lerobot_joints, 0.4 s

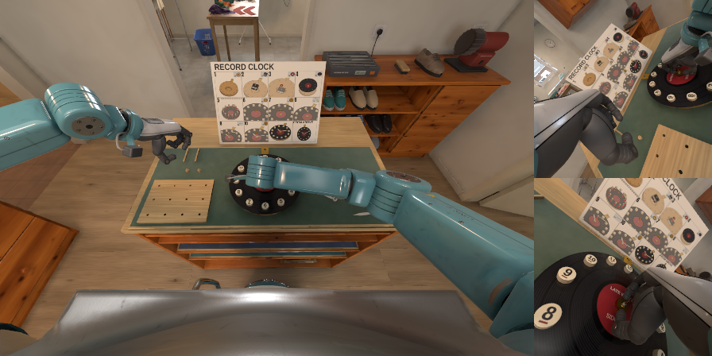R joints 59 9 -83 94 18 -94 92, 470 4 35, 1 1 -100, 98 -22 1, 10, tips 14 29 107, 18 64 108, 6 45 62. L joints 77 68 -76 120 67 -57 27, 466 246 176, 0 0 -100, -87 49 0, 15, tips 17 -26 106, 17 -68 108, 6 -44 74. Torso joints 365. Base. Head 0 55. Camera 121 0 551, 57 0 -82, 0 -100 0
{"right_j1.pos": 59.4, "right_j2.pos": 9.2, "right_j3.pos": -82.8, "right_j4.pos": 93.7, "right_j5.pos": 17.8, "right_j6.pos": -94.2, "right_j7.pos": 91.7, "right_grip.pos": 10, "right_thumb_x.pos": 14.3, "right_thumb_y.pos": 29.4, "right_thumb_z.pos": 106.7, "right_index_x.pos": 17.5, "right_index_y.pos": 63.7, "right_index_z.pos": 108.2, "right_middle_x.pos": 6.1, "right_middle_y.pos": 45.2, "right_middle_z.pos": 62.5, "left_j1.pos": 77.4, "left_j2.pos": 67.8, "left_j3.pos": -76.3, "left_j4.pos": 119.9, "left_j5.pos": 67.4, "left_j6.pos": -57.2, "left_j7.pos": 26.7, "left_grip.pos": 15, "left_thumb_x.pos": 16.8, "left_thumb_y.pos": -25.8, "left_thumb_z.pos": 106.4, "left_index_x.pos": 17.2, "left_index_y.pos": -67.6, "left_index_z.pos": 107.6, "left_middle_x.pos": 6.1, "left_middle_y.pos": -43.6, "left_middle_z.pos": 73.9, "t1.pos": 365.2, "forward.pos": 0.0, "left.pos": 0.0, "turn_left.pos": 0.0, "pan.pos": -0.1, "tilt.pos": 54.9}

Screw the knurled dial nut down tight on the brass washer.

{"right_j1.pos": 59.4, "right_j2.pos": 9.1, "right_j3.pos": -82.8, "right_j4.pos": 93.6, "right_j5.pos": 17.7, "right_j6.pos": -94.2, "right_j7.pos": 91.7, "right_grip.pos": 0, "right_thumb_x.pos": 20.5, "right_thumb_y.pos": 38.2, "right_thumb_z.pos": 103.4, "right_index_x.pos": 19.1, "right_index_y.pos": 55.3, "right_index_z.pos": 104.6, "right_middle_x.pos": 6.1, "right_middle_y.pos": 45.2, "right_middle_z.pos": 62.4, "left_j1.pos": 77.3, "left_j2.pos": 67.8, "left_j3.pos": -76.3, "left_j4.pos": 119.8, "left_j5.pos": 67.5, "left_j6.pos": -57.1, "left_j7.pos": 26.6, "left_grip.pos": 16, "left_thumb_x.pos": 16.7, "left_thumb_y.pos": -25.8, "left_thumb_z.pos": 106.4, "left_index_x.pos": 17.1, "left_index_y.pos": -67.6, "left_index_z.pos": 107.6, "left_middle_x.pos": 6.1, "left_middle_y.pos": -43.9, "left_middle_z.pos": 73.8, "t1.pos": 365.2, "forward.pos": 0.0, "left.pos": -0.1, "turn_left.pos": 0.0, "pan.pos": -0.2, "tilt.pos": 55.0}
